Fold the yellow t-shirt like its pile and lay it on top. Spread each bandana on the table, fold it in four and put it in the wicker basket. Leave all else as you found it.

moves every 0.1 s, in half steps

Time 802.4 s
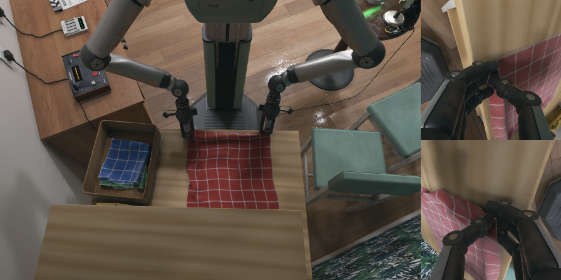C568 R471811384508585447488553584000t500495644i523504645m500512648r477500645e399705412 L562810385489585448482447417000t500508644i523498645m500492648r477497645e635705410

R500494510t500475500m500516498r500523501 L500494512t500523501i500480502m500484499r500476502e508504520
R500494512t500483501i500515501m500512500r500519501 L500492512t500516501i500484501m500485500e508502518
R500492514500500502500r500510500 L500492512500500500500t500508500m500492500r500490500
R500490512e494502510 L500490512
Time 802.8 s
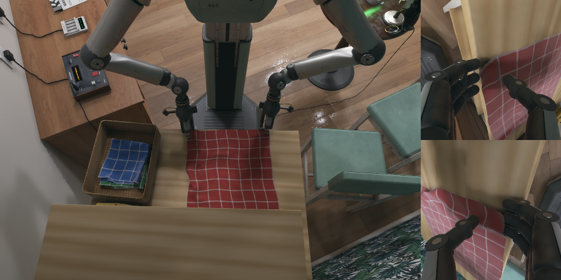C568 R471810386507585447488553584036t500473645i523526647m500526647r477524646e399705413 L562809388489585448483447417036t500528645i523475647m500474647r477474647e636706414

R500486510502502500500 L500488512502500500500
R500484512504502500500 L500484512504498500500
R502478510508504500500 L500478508508496500500
R502474506512506500500 L500474506510494498500
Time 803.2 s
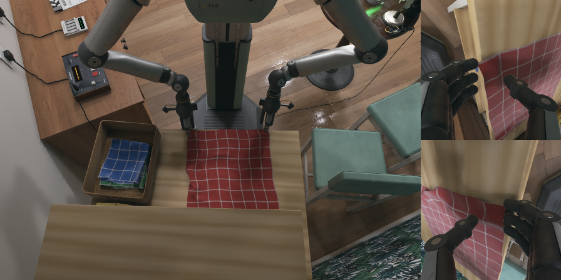C568 R471807388506587450490550586037t500472645i523527647m500527647r477526646e397704415 L562805390490587451484450415038t500529645i523473647m500473647r477473646e638704414

R502470504512508502500 L498470504512492498500
R502468502512508502500 L498470502514492498500e516476496
R504472496514506502500 L498472494514492498500e516478498
R502476488514504502500 L496474488514492500500e512488508
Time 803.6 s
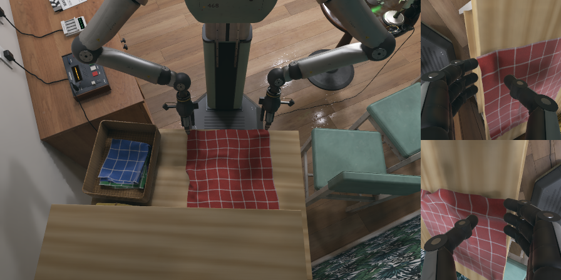C568 R472801388503591459494541591038t500472645i523527647m500527647r477527646e393700417 L562799389494591459488459410038t500529645i523473647m500473647r477473646e641700414

R502478480514504500500 L496476482514492500500
R502480472512504500500 L500480474512494498500
R502482468512502502500 L500482468512494498500
R501484464514502502500 L499482462512492498500
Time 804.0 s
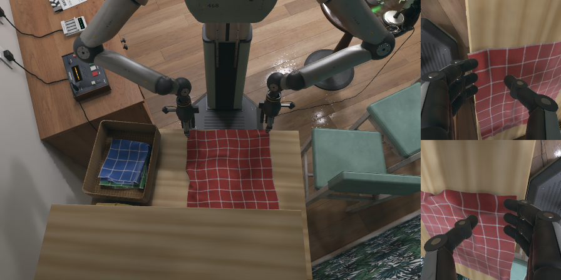C568 R472797383502594466497534594038t500472645i523527647m500527647r477527646e394703418 L561795385496594466492466406038t500529645i523473647m500473647r477473646e641702415

R503484452516504502500 L499484450516492498500
R505484442518504502500 L497486440518490498500
R505488440516504502500 L495490440518492498500
R505494446514502502500 L495496444516496498500
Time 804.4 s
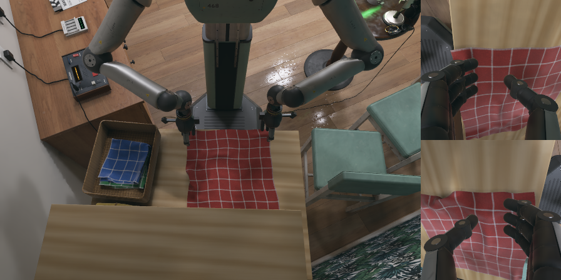C568 R473793371501597477499523597038t500472645i523527647m500527647r477527646e403706409 L561792373499597477499477403038t500529645i523473647m500473647r477473646e632706407

R505498450514500502500 L495500448514498498500
R505498450512500502500 L495500448512498500500e471486450
R503500452510500502500 L495500450510500500500e475476446
R503502452510500500500e529480452 L497500448510500500500e473474446
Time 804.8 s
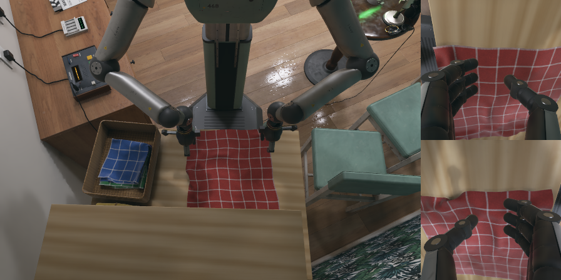C568 R474793359500599488500512599038t500472645i523527647m500527647r477527646e410706400 L560792360500599488500488401038t500529645i523473647m500473647r477473646e626704397

R503502452510500500500e529472446 L497504446510500500500e469474448
R501502450510500500500e535478453 L497504446510500500500e467476452
R503506454510500500500e537482457 L497506450510500500500e463484461
R501506458510500500500e537480459 L497506454510500500500
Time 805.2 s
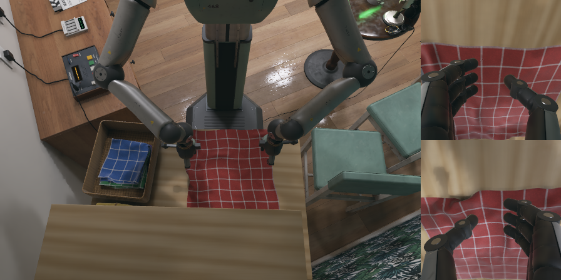C568 R475795348500600496500504600038t500472645i523527647m500527647r477527646e417700390 L559793348500600496500496400038t500529645i523473647m500473647r477473646e619699387

R502504468506500500500e532484468 L497506466508500500500
R502502478504500500500 L500502474
R500502492 L500502490
L500498500500500500500
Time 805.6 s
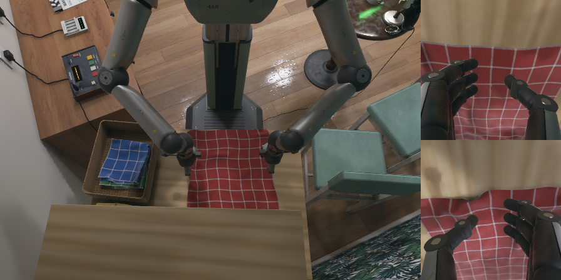C568 R475796342500600500500500600038t500472645i523527647m500527647r477527646e421698386 L559794342500600500500500400038t500529645i523473647m500473647r477473646e614698383

L500498504
hold
hold
hold
R500498500
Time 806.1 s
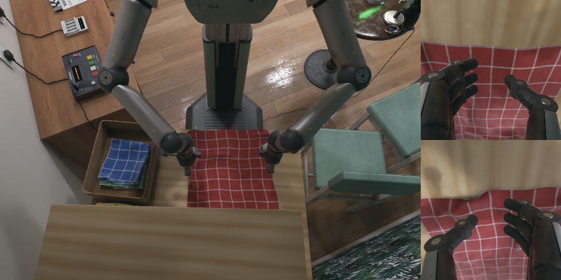C568 R475796342500600500500500600038t500472645i523527647m500527647r477527646e421698386 L559794342500600500500500400038t500529645i523473647m500473647r477473646e614698383

R498500500
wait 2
R500498502
hold
R502502502 L502502500
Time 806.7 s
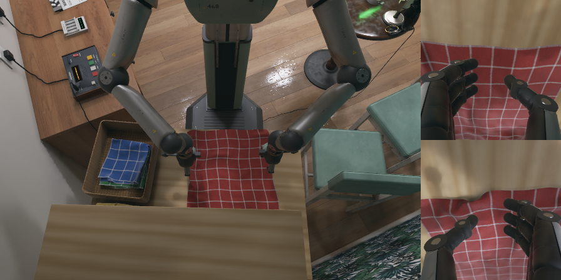C568 R475796342500600500500500600038t500472645i523527647m500527647r477527646e421698386 L559794342500600500500500400038t500529645i523473647m500473647r477473646e614698383

R502510502 L502512500
R502520504502502500500 L502522500502502500500
R504530502 L502532500
R506534502502500500500 L502536500
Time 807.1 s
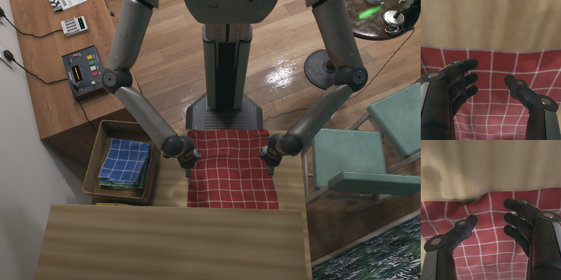C568 R476802342500600501501499600038t500472645i523527647m500527647r477527646e423700386 L559801342500600501500501400038t500529645i523473647m500473647r477473646e612700383

R504536502 L502536500502502500500
R502534502500502500500 L502534500
R500532502 L502532502
R500528502500500500500 L500528502
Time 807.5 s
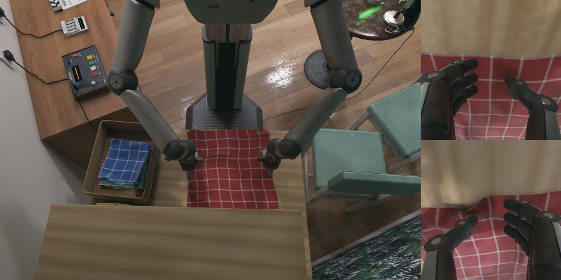C568 R476810342500600502502498600038t500472645i523527647m500527647r477527646e427703386 L560808341500600502499502400038t500529645i523473647m500473647r477473646e609703384

R500526502 L500524502
R500520502 L500520502
R500514502 L500514502
R500508502 L498506502
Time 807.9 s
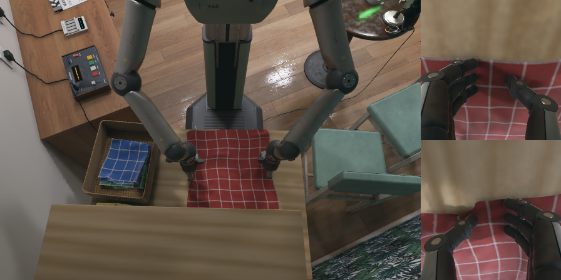C568 R476814342500600502501498600037t500472645i523527647m500527647r477527646e430705386 L560812341500600502499502400038t500528645i523473647m500473647r477473646e607704384

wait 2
L500502502
hold
Rt500504500i500496500m500496500r500497501 Lt500497500i500504500m500504500r500503500
Rt500505500i500495500m500495500r500496501 Lt500496500i500506500m500505500r500505500
Ri500495500m500495500r500496500 Lm500505500
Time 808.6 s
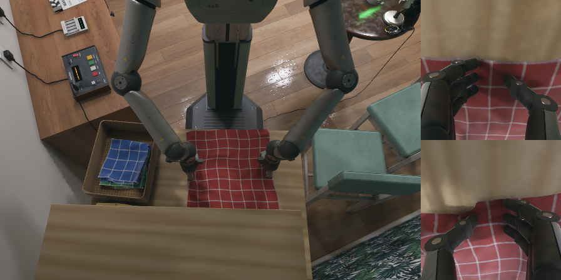C568 R476814342500600502501498600033t500473645i523525647m500524647r477525647e430705386 L559812341500600502499502400034t500527645i523475647m500475647r477475646e607704384

R500502504t500505500i500495500m500495500r500494500 Lt500495500i500506500m500505500r500505500
Rt500505500i500495500m500495500r500494500 Li500506500m500505500r500505500
Rt500505500i500495500m500495500 Lt500496500i500506500m500505500
Rt500505500i500494500m500495500r500494500 Lt500496500i500506500m500505500r500505500
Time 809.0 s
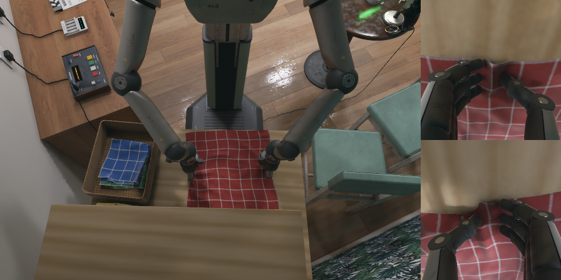C568 R476814342500600502501498600023t500478645i523520647m500519647r477519647e430705386 L559812341500600502499502400025t500523645i523482647m500481647r477481646e607704384

Rt500505500i500494500m500495500r500494500 Lt500496500i500506500m500505500r500505500
Rt500505500i500494500m500495500r500494500 Lt500496500i500506500m500505500
Rt500505500i500494500m500495500r500494500 Lt500496500i500506500m500505500r500505500
Rt500505500i500494500m500495500r500494500 Lt500496500i500505500m500505500r500505500
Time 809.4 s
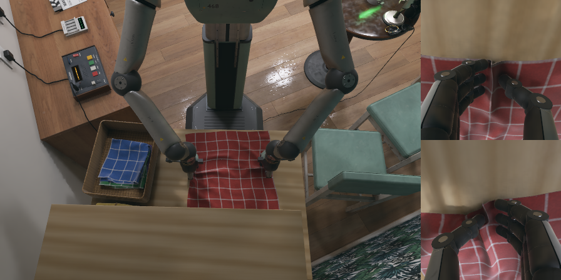C568 R476814342500600502501498600013t500483645i523513647m500513647r477513647e430705386 L559812341500600502499502400016t500520645i523488647m500486647r477485646e607704384

Rt500504500i500494500m500495500r500494500 Lt500496500i500505500m500505500r500505500
Rt500504501i500494500m500494500r500494500 Lt500496500i500505500m500505500r500505500
Rt500504501i500494500m500494500r500494500 Lt500496500i500505500m500505500r500505500
Rt500505500i500494500m500494500r500494500 Lt500496500i500505500m500505500r500505500
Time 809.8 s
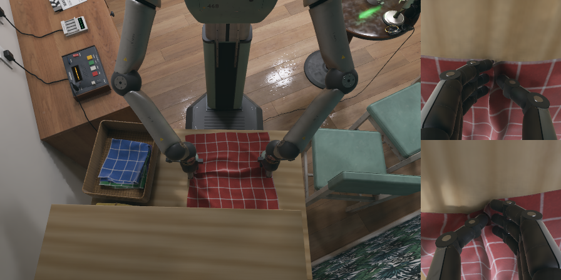C568 R476814342500600502501498600004t500486645i523508647m500508647r477507647e430705386 L559812341500600502499502400009t500517645i523493647m500491647r477490647e607704384

Rt500506500i500494500m500494500r500493500 Lt500496500i500505500m500505500r500505500
Rt500506499i500495499m500494499r500495499 Lt500495500i500505500m500505500r500505500
Rt500506498m500496498 Lm500505500r500505500
Rt500511496i500495498m500493497r500496498 Lt500495500m500505500r500505500
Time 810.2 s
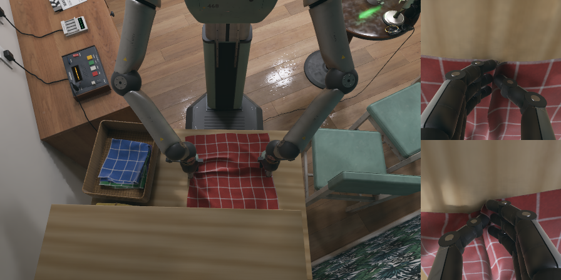C568 R476814342500600502501498600000t500488646i523502647m500506648r477501647e430705386 L559812341500600502499502400001t500514645i523498647m500496647r477496647e607704384

Rt500514494i500494497m500491496r500495497 Lt500494500m500502500
Lt500496498i500502499m500503498r500501499
Lt500492496i500504498m500506497r500503498
Lt500488494i500505497m500509496r500505497
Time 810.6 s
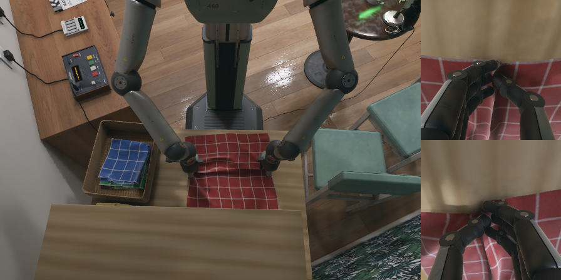C568 R476814342500600502501498600000t500490646i523497644m500507648r477496644e430705386 L559812341500600502499502400000t500513645i523501646m500495647r477500646e607704384

Lt500487495i500505498r500505498
Lm500509497
hold
hold
R498500504 L500500504
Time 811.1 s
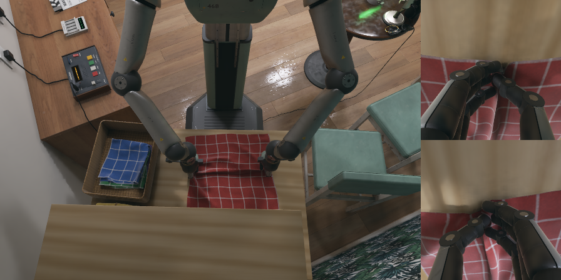C568 R476814342500600502501498600000t500490646i523497644m500507648r477496644e430705386 L559812341500600502499502400000t500512645i523505644m500495647r477503645e607704384

R498496506 L500494504
R500492504 L502488504
R500486504 L502484502498500500500
R500480502498500500500 L500480502
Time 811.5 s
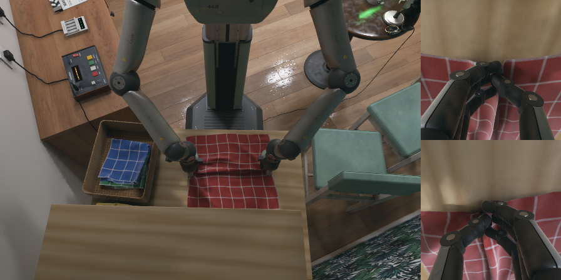C568 R476812343500600502501498600000t500491645i523496644m500508648r477496644e429704386 L559810341500600501498501400000t500510645i523505644m500494648r477503644e608704384

R500480502 L500476502
R498478502 L500472502
R498474502 L500470502498500500500
R500472502498500500500 L500468502
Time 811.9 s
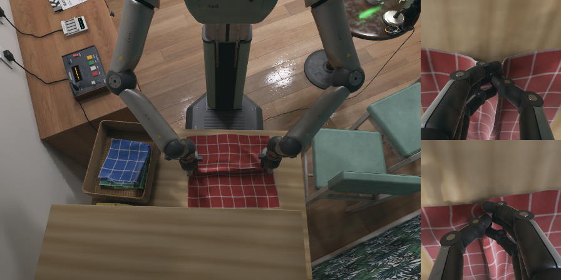C568 R476807342500600501501499600000t500492645i523496644m500508648r477496644e426703386 L559804342500600500498500400000t500510645i523505644m500494648r477504644e611702384

R500470502 L500464502
R500466502 L500462502
R500464502498502500500 L500458502498502500500
R500464504 L500456500498504500500
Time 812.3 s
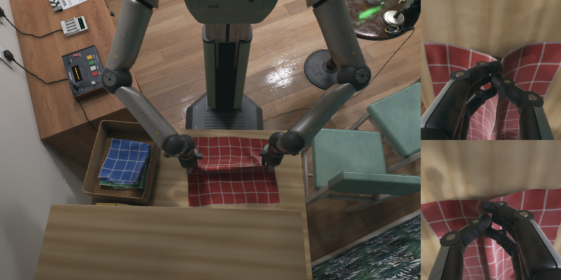C568 R476800342500600500502500600000t500492645i523496644m500508648r477496644e423700386 L560795341500600499497499400000t500510645i523505644m500494648r477504644e614699384

R500464504500502500500 L500456498498502500500e508474486
R500460504498502500500 L498454496498502500500e508462480
R498460504498502500500e490478492 L498454496498504500500e506460478
R498462504498504500500e490470486 L498454494e504458480
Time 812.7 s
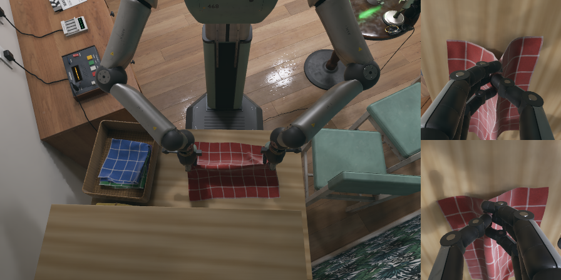C568 R476791343500600498504502600000t500492645i523496644m500508648r477496644e420697385 L559785340500600498495498400000t500510645i523505644m500494648r477504644e617691380

R498462506e492466482 L500456494500502500500e502458480
R500462506500502500500e492464482 L500460494498504500500e502460480
R498464504500502500500e494464482 L498464492498504500500e500460482
R498464504500502500500e494462484 L496464490498506500500e498460482
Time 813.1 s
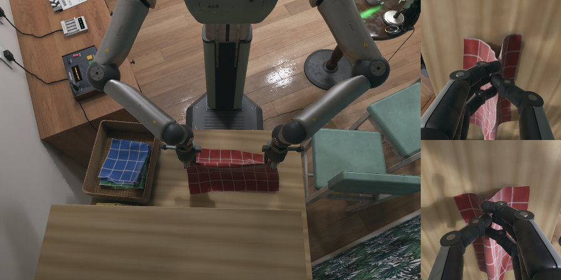C568 R476783343500600498506502600000t500492645i523496644m500508648r477496644e417689382 L559777338500600496493496400000t500510645i523505644m500494648r477504644e618682377

R500464506498504500500e494462486 L494466486496512500500e498460484
R498466506496506500500e492462488 L488466484494514502500e496460484
R494466506496506500500e490462490 L486466480492514502500e494468486
R490464508494508502500e488462492 L482468476494514502500
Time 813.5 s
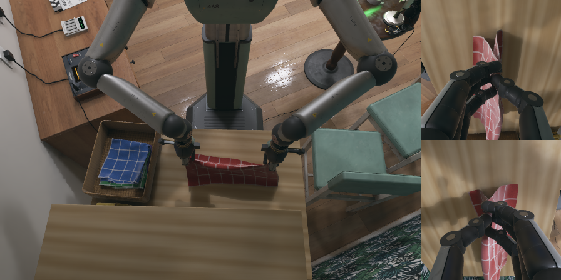C568 R475776344499600494510506599000t500492645i523496644m500508648r477496644e414680380 L556770333498600492482491402000t500510645i523505644m500494648r477504644e618674374

R488462510494510502500e484462496 L478470472494514502500
R484462510494510500500e482458498 L478470470494514500500
R480464510494510500500e482458500 L476474470494514500500
R480466508492512502500e482458500 L476478468492512502500
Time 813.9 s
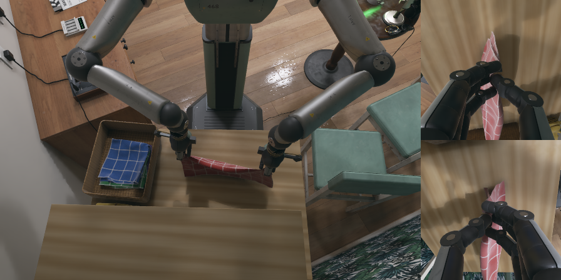C568 R471768345498599489518511598000t500492645i523496644m500508648r477496644e410671380 L551764326496599488472487405000t500510645i523505644m500494648r477504644e614671371

R480472508492512502500e486460500 L476482468492514502500
R482480508494510502500e486470502 L478490470494514502500
R484486506494510502500e490480502 L478494472494514502500
R488492506494512502500e492490502 L478498472494514502500
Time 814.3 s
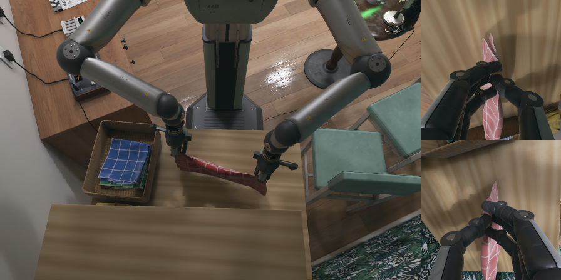C568 R467764346495599484526517595000t500492645i523496644m500508648r477496644e407664381 L545762319493598484462482409000t500510645i523505644m500494648r477504644e610669369

R490496504494512502500e496500502 L478498472496514502500
R490500504496512502500e496504502 L476498472496514502500
R490500504496512502500 L476498472496514502500
R490498502496512502500 L476498472496514504500
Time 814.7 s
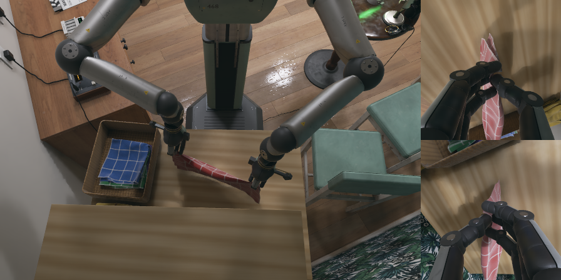C568 R465764346493598481533520592000t500492645i523496644m500508649r477496644e406664381 L540762313490598482454480414000t500510645i523505644m500494648r477504644e605669367

R490498504496512502500 L476498470496514504500e476510494
R490498504496512502500e502490496 L476498472496516502500
R490498504496512502500e504486494 L476498472496516502500
R492498502496512502500e504490494 L474496470496514502500
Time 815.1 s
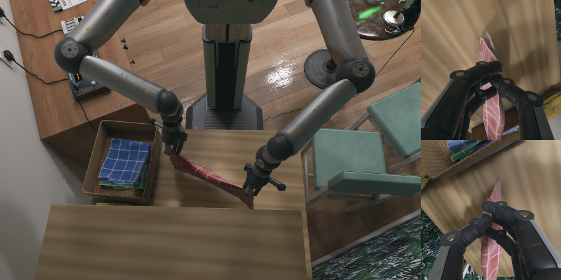C568 R462764347489597479542524587000t500492645i523496644m500508649r477496644e406663381 L534762306485597481444476421000t500510645i523505644m500493648r477504644e599670365

R492498504496512502500e508492494 L474498470496514502500
R492498504496512502500e508486492 L474498470494514502500
R492498504496512502500e512488492 L474498472496514504500
R494498502496510502500e510488492 L476498474496512502500
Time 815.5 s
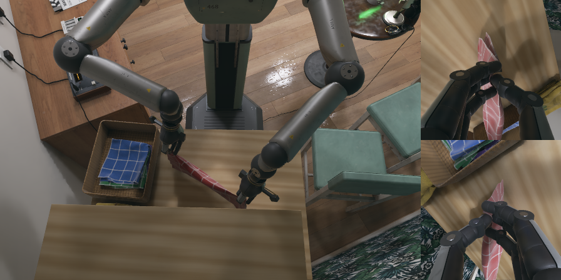C568 R460764347486596477549527583000t500492645i523496644m500508649r477496644e407660380 L528762299482596481437473427000t500510645i523505644m500493649r477504644e592670363

R496498502498510502500 L478498476496512502500
R496498504498510502500 L478498478496512502500
R496498504496508502500 L480498480498510502500
R498498502498508502500 L482498484498508502500m500512495
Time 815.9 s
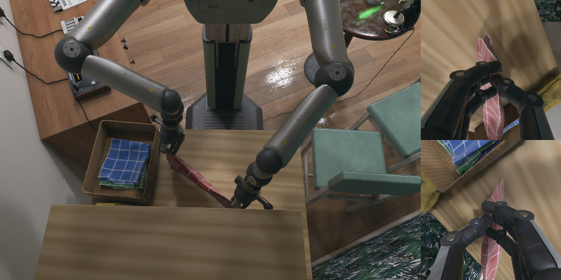C568 R459764347483596476555529578000t500492645i523496644m500508649r477496644e408659379 L522762293478596480431471434000t500510645i523505644m500493649r477504644e584669362

R498498502498506500500 L484496486496508502500
R500498502498504500500 L488496488
R500500504498506502500m500488495 L490498488498504500500
L492498492498506500500
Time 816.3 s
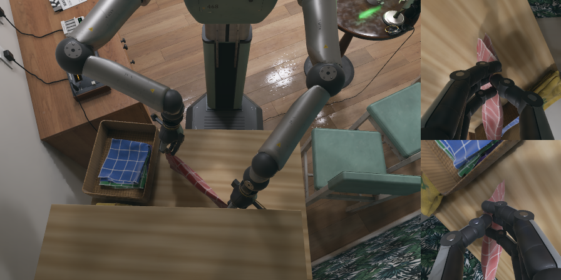C568 R459764347481595476558531576000t500493645i523496644m500508649r477496644e409660378 L519762290477595480428469438000t500510645i523505644m500493649r477504644e579669362

R500498502500502500500 L494498496
L498498500
hold
hold
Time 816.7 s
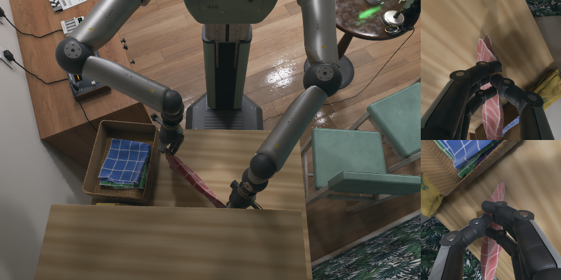C568 R458764347481595476558530575000t500493645i523496644m500508649r477496644e409660378 L518762289477595480427469439000t500510645i523505644m500493649r477504644e577669362

hold
hold
R502498504
L504498504
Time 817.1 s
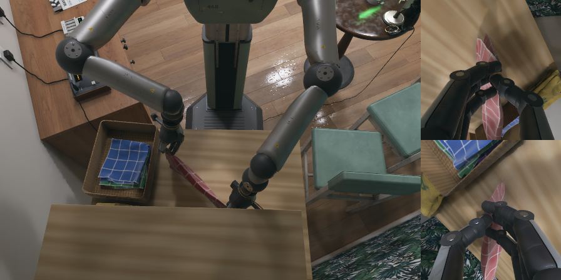C568 R459764347481595476558530575000t500493645i523496644m500508649r477496644e409660378 L519762289477595480427469439000t500510645i523505644m500493649r477504644e577669362

hold
R504496502
hold
R502498502
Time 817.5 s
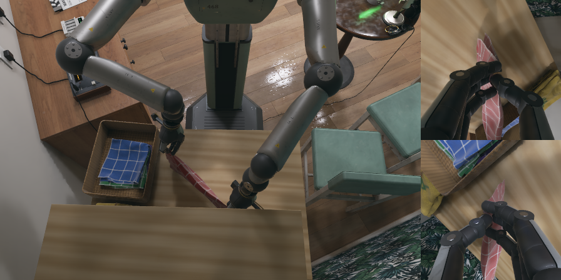C568 R459764347481595476558530575000t500493645i523496644m500509649r477496644e409660378 L519762289477595480427469439000t500510645i523505644m500493649r477504644e577669362

hold
hold
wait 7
R502504504498500502500 L504502504500502502500
R502510506496500502500 L504508506
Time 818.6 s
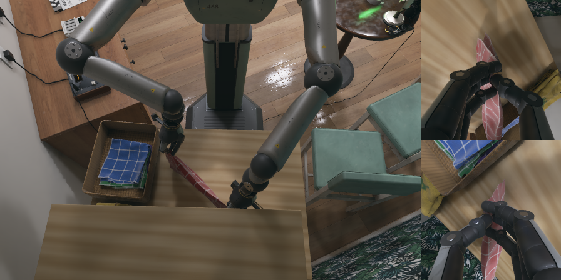C568 R459764347481595476558531575000t500493645i523496644m500509649r477496644e410660378 L519763290476595480427469439000t500510645i523505644m500493649r477504644e578669362

R504516508496500502500e512508494 L508516508498500504500
R508518508496498502500e514508492 L508520510496500506500
R510520510494498504500 L512524512494502506500
R512524516494498506500 L514524514494502506500
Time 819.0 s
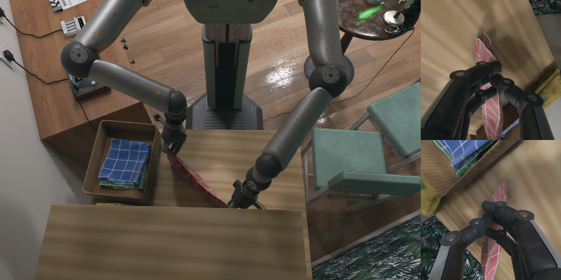C568 R460769349479594472557535575000t500493645i523496644m500509649r477496644e412663376 L520767291473594478428465440000t500510645i523505644m500493649r477504644e583673363

R516524520494498504500 L520524520496502506500
R522522524494498504500 L524522524496502506500
R528520528492498504500e550512477 L528520528494502506500
R532518532494498504500e564506473 L533518534494502506500
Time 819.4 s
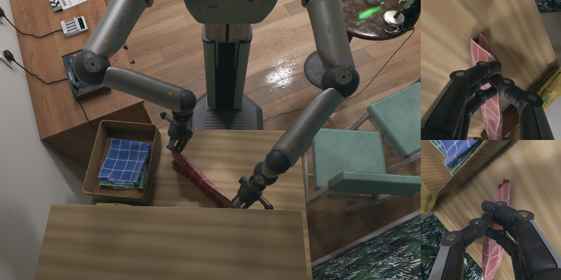C568 R463774353477592468555539574000t500493645i523496644m500509649r477496644e420667373 L524772294469592475428461442000t500510645i523505644m500493649r477504644e594676365

R532516532494500504500e562510475 L535516535496502506500e552508515
R531520534496500504500e568512479 L533520536498502506500
R528524532498500504500e564512481 L526522530498502504500
R524524528498500502500e554514487 L524526530498500502500
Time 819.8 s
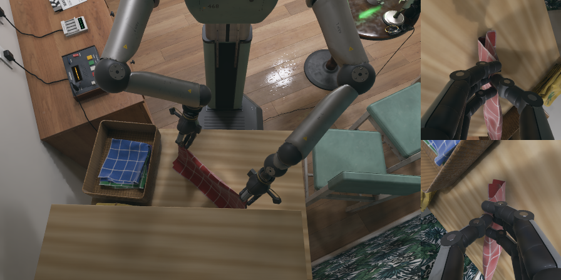C568 R471778359474590465553544573000t500493645i523496644m500509649r477496644e434669368 L531777301465590473429456444000t500510645i523505644m500493649r477504644e605678369

R522526528e542524495 L524526530
R524528528498500500500 L524526530500500502500
R524528528498500502500 L524526528
R524528528e548524499 L524528528498500502500
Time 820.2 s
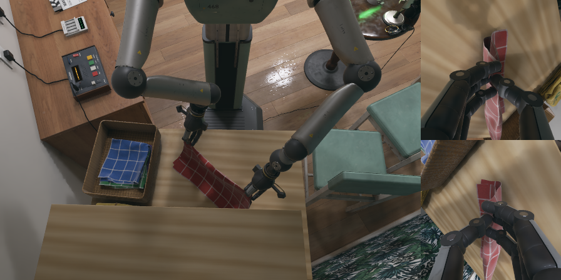C568 R477785366473589464553545572000t500493645i523496644m500509649r477496644e444675367 L538784307464589473430455445000t500510645i523505644m500493649r477504644e611682373

R522530526e556514499 L524530528
R522530526498500500500e548518501 L522530528
R522530528498500500500 L524530528498500502500
R522528528 L522528528
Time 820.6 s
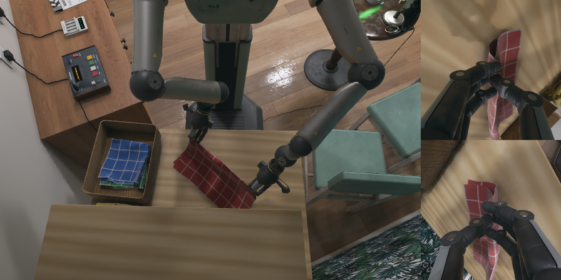C568 R482792371473589463552546572000t500493645i523496644m500509649r477496644e455680367 L543791313463588471430453445000t500510645i523505644m500493649r477504644e616685377

R522528528498500502500 L522528528
R522528528 L522526528498500502500
R522528528 L524528530
R524530528498500500500 L524528528498500502500
